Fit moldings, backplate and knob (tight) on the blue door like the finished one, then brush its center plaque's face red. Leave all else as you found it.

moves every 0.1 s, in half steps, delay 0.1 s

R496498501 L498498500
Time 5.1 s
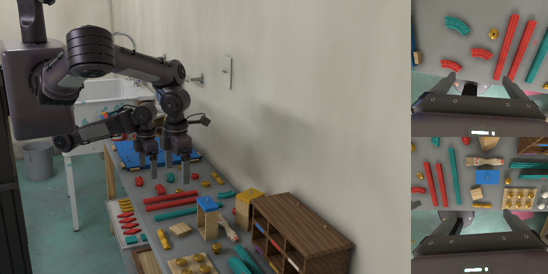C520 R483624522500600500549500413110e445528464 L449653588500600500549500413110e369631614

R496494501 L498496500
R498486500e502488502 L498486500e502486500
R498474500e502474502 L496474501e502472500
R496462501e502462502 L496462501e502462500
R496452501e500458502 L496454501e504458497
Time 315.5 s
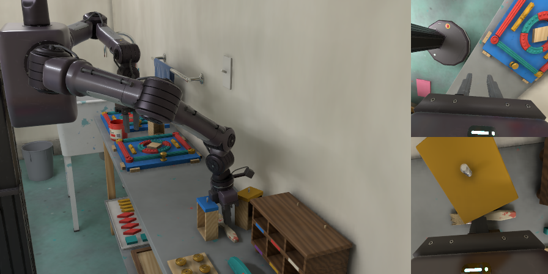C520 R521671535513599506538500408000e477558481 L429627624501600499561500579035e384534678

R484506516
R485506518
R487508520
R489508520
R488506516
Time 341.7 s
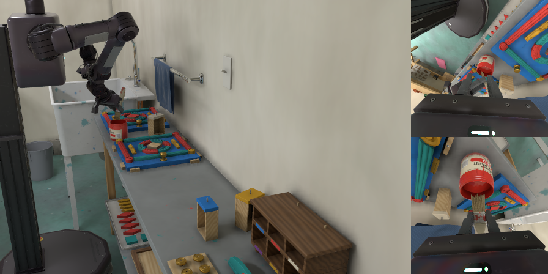C520 R389644734526569567407500536029e419539660 L361623749530585456559520578035e267553784

R500546498e508550497
R499526496e502526500
R499508496e500508500
hold
hold
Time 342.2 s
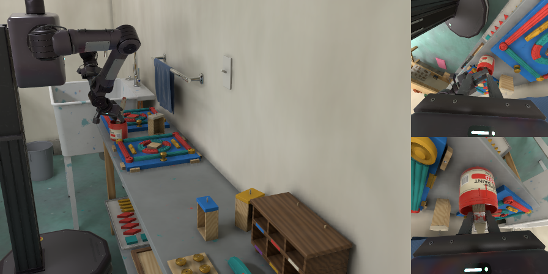C520 R390652734526569567407500536029e420545660 L361623749530585456559520578035e267552784

hold
hold
hold
R498494498
R498482498e510504482
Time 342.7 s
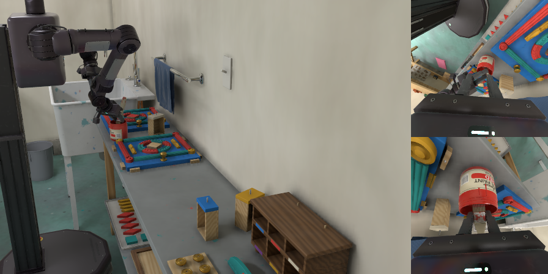C520 R390652734526569567407500536029e420545659 L361623749530585456559520578035e267552784

R500466498
R499460496
R499458496
R498460498
R502462498
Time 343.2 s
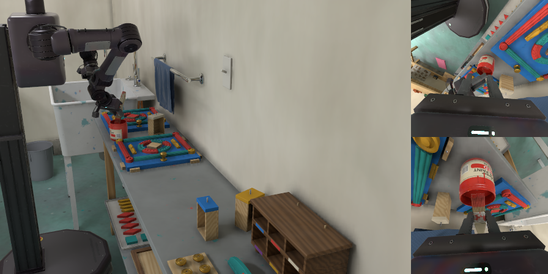C520 R390643734526569567407500536029e423542654 L361623749530585456559520578035e267552784

R512458488
R528460474
R558488453e519470440
R583518435e530504403
R594530425e533538366
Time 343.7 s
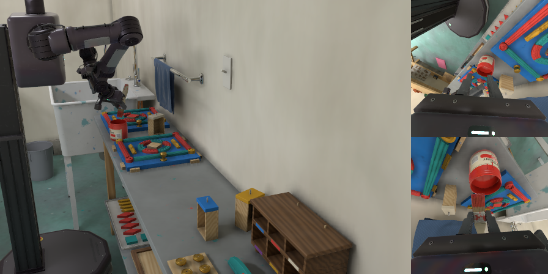C520 R397635729526570567407501536029e426536644 L360623749530585456559520578035e267552784

R594534423e521556355
R592534424e503560354 Le502496502
R592532426e486558363
R592532428e471558375
R590532428e463550390
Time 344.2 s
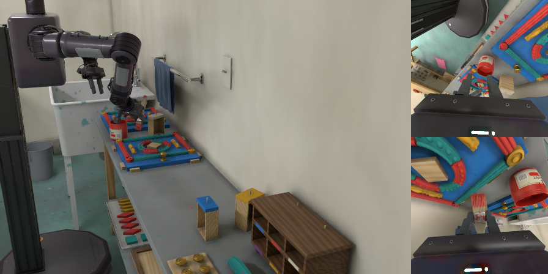C520 R425645707526569567407500536029e428552599 L361622749530585456559520578035e267552784

R576526438e466538420
R556518455e477522455
R529508477
R507502493
hold
